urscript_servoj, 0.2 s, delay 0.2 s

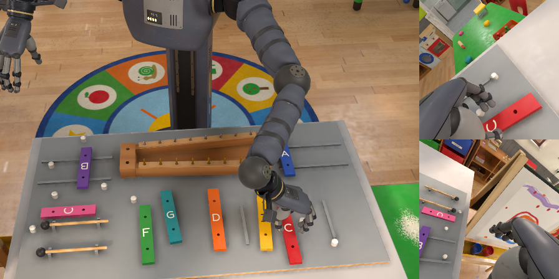R joints 87 52 -56 115 69 -100 54, 519 -221 297, 0 0 -100, 100 0 0, 96, tips 15 -12 123, 21 106 124, 4 106 125, -13 107 122, -28 104 102. L joints 74 40 -73 50 44 -105 117, 612 496 52, 0 0 -100, 36 -93 0, 36, tips 15 -21 124, 24 -72 125, 6 -72 125, -10 -40 66, -21 -39 60. Torso joints 634. Camera 1389 499 1104, -68 -19 -71, -28 96 1
servoj([1.5129, 0.9005, -0.9724, 2.0128, 1.1965, -1.7540, 0.9495]) # right
rq_move(0) # right
set_thumb([0.015, -0.012, 0.123]) # right
set_index([0.021, 0.106, 0.124]) # right
set_middle([0.004, 0.106, 0.125]) # right
set_ring([-0.013, 0.107, 0.122]) # right
set_little([-0.028, 0.104, 0.102]) # right
servoj([1.2854, 0.6959, -1.2717, 0.8755, 0.7665, -1.8312, 2.0341]) # left
rq_move(161) # left
set_thumb([0.015, -0.021, 0.124]) # left
set_index([0.024, -0.072, 0.125]) # left
set_middle([0.006, -0.072, 0.125]) # left
set_ring([-0.010, -0.040, 0.066]) # left
set_little([-0.021, -0.039, 0.060]) # left
set_torso([0.634])

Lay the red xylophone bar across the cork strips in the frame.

servoj([1.5126, 0.9001, -0.9725, 2.0120, 1.1968, -1.7538, 0.9491]) # right
servoj([1.2800, 0.6958, -1.2717, 0.8793, 0.7625, -1.8238, 2.0382]) # left
set_thumb([0.015, -0.020, 0.124]) # left
set_index([0.024, -0.072, 0.126]) # left
set_ring([-0.010, -0.040, 0.065]) # left
